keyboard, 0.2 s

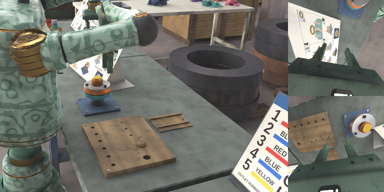R -121 467 1222, 0 100 0, -40 0 92, 50. L -211 441 1583, 4 100 -8, -92 0 -39, 59. Base. Camera 683, 2 43 90, 100 -4 0

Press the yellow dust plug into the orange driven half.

esc
